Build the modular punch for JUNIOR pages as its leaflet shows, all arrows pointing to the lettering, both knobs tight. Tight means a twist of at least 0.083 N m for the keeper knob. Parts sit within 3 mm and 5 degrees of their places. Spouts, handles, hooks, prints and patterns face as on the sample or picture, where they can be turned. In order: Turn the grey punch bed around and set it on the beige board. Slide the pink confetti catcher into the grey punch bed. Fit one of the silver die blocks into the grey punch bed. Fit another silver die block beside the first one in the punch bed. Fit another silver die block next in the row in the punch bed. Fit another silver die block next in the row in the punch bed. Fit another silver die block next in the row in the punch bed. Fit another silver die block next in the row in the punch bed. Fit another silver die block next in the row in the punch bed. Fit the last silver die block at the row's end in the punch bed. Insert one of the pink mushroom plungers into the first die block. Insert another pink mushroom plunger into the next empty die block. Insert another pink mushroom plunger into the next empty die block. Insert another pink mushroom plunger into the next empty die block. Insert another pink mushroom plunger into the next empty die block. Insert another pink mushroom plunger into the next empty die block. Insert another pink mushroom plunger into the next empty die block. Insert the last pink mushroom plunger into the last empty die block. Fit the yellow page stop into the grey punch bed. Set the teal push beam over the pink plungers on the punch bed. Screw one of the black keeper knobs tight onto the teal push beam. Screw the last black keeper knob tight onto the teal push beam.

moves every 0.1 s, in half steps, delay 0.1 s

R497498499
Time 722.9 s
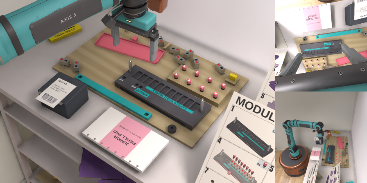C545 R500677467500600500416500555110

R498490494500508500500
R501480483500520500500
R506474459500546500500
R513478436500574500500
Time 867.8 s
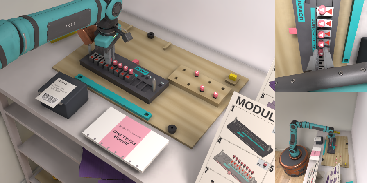C545 R478733522500600500459500409014

hold
hold
hold
R499492498
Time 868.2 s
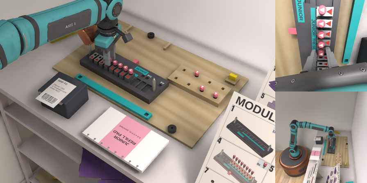C545 R478733522500600500459500409027

R500486500
R500476500
R497464499
R505460498
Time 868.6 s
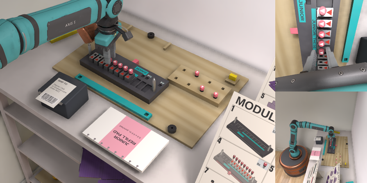C545 R478730522500600500459500409027

R517460494500502500500
R545472493500506500503
R576484487500510500500
R607494483500516500500
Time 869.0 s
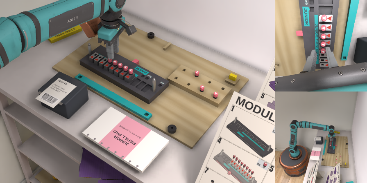C545 R483724521500600500457500410030

R632498478500520500500
R645498476500522500500
R651498474499522498500
R651498475501522497500
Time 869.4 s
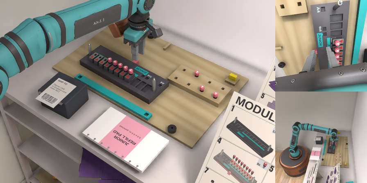C545 R503724518499600500448500415030

R651498474501522497500
R649500475499522498500
R647502475499520498500
R633514479499518498500
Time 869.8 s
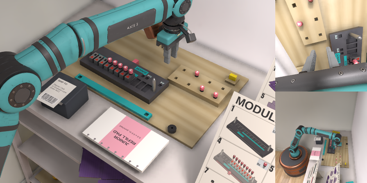C545 R534724513499600500435499424030

R609528482502516499500
R575538487501512499500
R543534492
R517524497
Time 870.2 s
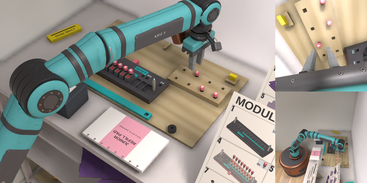C545 R553730510499600501428500430030

R504510499499502499500
hold
hold
hold
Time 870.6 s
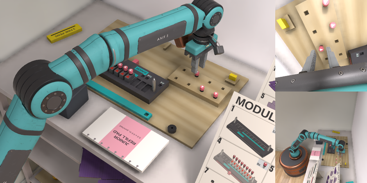C545 R554732510500600500428500431030

hold
hold
R497496500
R496496502
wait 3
R497500497
R497506497
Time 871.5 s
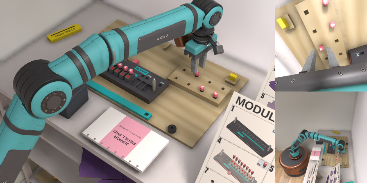C545 R554732510500600500428500431030

R497514497
R496518499
R497520500
R497516500
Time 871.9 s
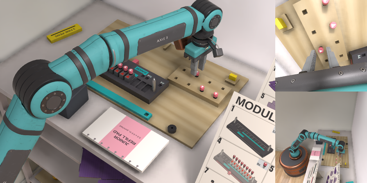C545 R554735510500600500428500431030

R497514500
R497508500
hold
R499498499500500500479
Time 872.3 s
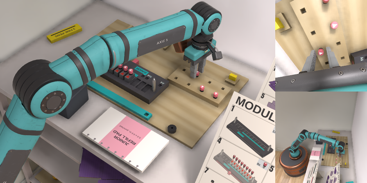C545 R554738510500600500428500431030

hold
hold
hold
R497496500501496499500
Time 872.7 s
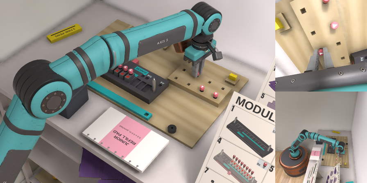C545 R554738510499600500428500431013

R497496500501482499495
R497494500500470500500
R497494500500472500500
R497490500
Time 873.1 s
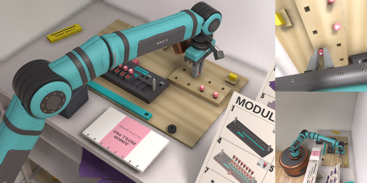C545 R554738510500600500436500423013

R496484498
R498476497
R499466498
R497454500500502500500
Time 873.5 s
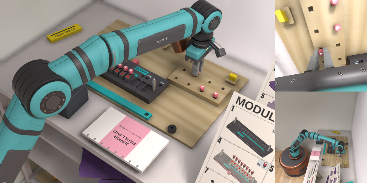C545 R554736510500600500439500420013

R487434503499514498500
R471418505499528498500
R443428509500556500500
R421452514500582500500
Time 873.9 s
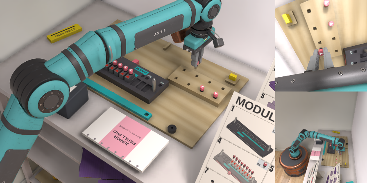C545 R552726510500600500433500425013

R403478519500606500500
R396490520500616500500
R390496521500620500500
R389498521500622500500
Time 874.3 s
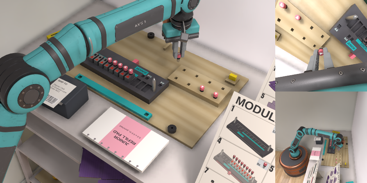C545 R537720513500600500403500475013

R390496520500620500500
R391496519502618500500
R395496519502616499500
R395496520500618500500
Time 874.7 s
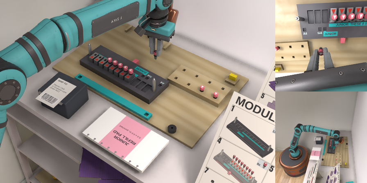C545 R515721517500600500416500555013

R395496519500618500500
R395498520500616500500
R394498519500616500500
R393496518500616500500
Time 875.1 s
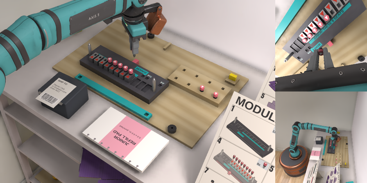C545 R499721521500600500465500594013

R397496518500614500500
R402496519500610500500
R417504515500592502500
R440514510501568502500
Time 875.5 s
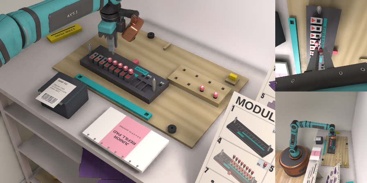C545 R479720525501600500542500591013

R466524505501540502500
R484526501
R494520499500506500500
hold
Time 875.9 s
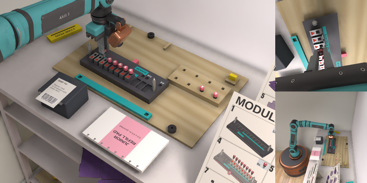C545 R473724526500600500562500578013

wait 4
R500498497
hold
hold
hold
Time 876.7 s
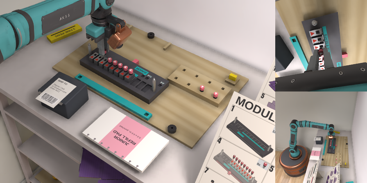C545 R473726526500600500563500578013

R502500499
R502506499500498500500
R500512497
R499516498
R499516498
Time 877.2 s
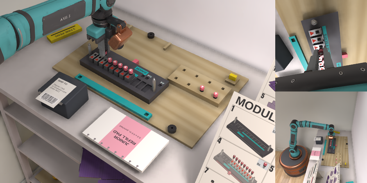C545 R473727526500600500562500578013

R499518498
R499516498
R499516498
R499512498
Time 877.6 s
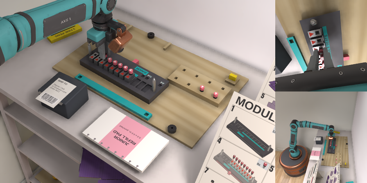C545 R473731525500600500562500578013

R499508498
R499504498
hold
hold
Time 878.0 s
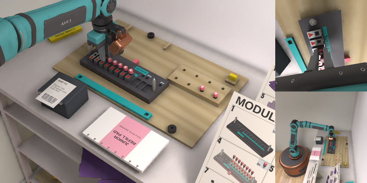C545 R473732525500600500562500578013

R499500498500500500513
hold
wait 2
R499494498
R499486498
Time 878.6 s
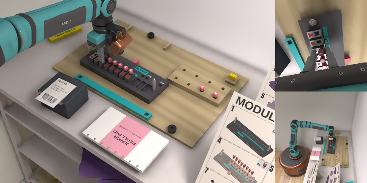C545 R473733525500600500562500578026

R499476498
R499464498
R505458496
R517460492
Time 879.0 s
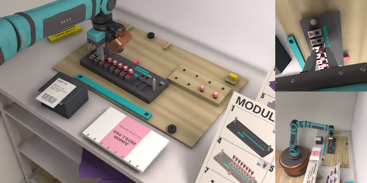C545 R473730525500600500562500578026

R541472480500498500503
R566484468
R595492456500496500500
R619498445500496500500
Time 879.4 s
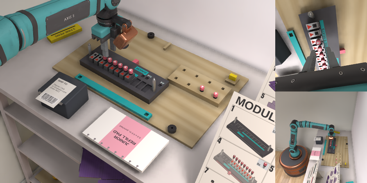C545 R478725523500600500562500579029

R632498439500494500500
R637498436500494500500
R637498436499494498500
R637498437500494497500
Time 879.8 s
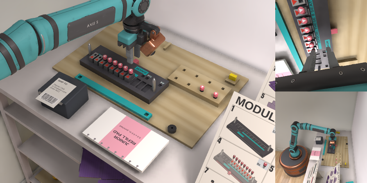C545 R499724514499600500559500580029

R637498437500494497500
R638496435500494497500
R637498435499494498500
R636498437499494498500
